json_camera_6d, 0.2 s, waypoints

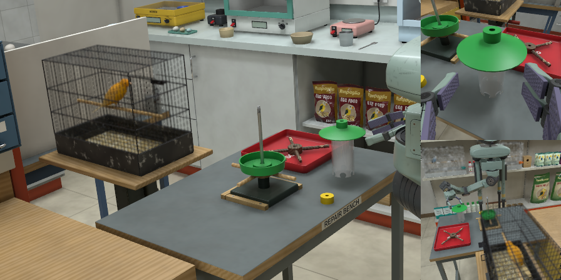R 403 -15 1728, -84 33 44, 32 -34 88, 82. Base. Camera 701, -9 -94 -33
{"arm": {"position": [0.403, -0.015, 1.728], "rotation": [-0.439, -0.880, -0.182, 0.324, -0.344, 0.881], "gripper": 0.082}, "base": [0.000, 0.000, 0.000]}

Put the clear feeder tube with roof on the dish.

{"arm": {"position": [0.398, 0.005, 1.743], "rotation": [-0.385, -0.896, -0.219, 0.291, -0.344, 0.893], "gripper": 0.082}, "base": [0.000, 0.000, 0.000]}
